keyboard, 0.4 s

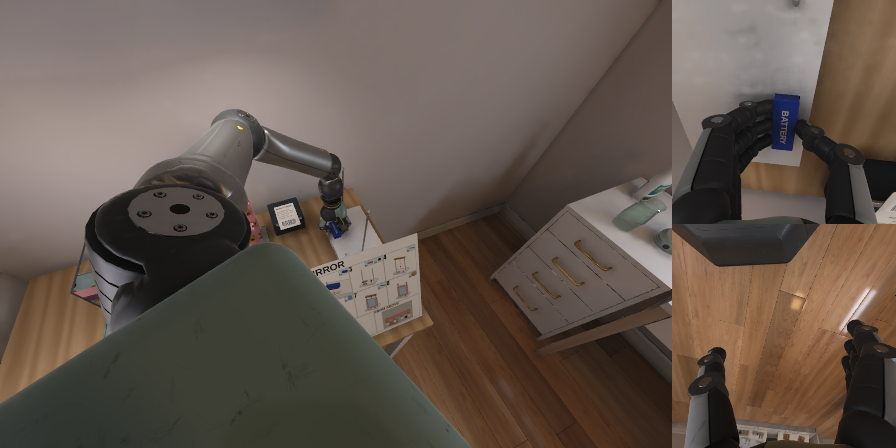R 262 1116 -313, 8 99 -9, 73 1 69, 126, tips 0 -79 143, 23 77 145, 0 78 144, -23 78 145. L -5 797 584, 5 100 4, -93 7 -36, 22, tips 0 21 144, 23 -20 146, 0 -20 146, -23 -19 146. Base. Head 49 53. Camera 1602, 0 80 60, 100 0 0

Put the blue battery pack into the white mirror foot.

L> f1 x1 thumb 0 21 8 index 0 -12 4 middle 0 -12 4 ring 0 -12 4
